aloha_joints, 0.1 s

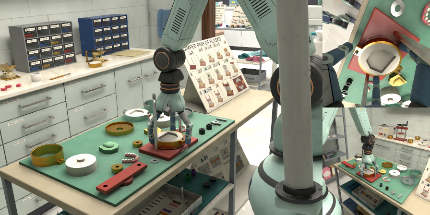R joints -1 19 129 0 25 1, 361 10 51, 1 1 -100, 100 0 1, 109, tips 0 -62 146, 54 31 147, -54 31 146. Torso joints 290. Base. Camera -246 839 499, 58 -75 -32, -80 -60 -4
[-0.022, 0.326, 2.248, 0.006, 0.436, 0.012, 0.77, 0.000, -0.062, 0.146, 0.054, 0.031, 0.147, -0.054, 0.031, 0.146, 0.290, 0.000, 0.000, 0.000]

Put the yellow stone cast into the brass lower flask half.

[-0.022, 0.267, 2.242, 0.005, 0.499, 0.013, 0.77, 0.000, -0.062, 0.146, 0.055, 0.031, 0.147, -0.055, 0.031, 0.147, 0.290, 0.000, 0.000, 0.000]
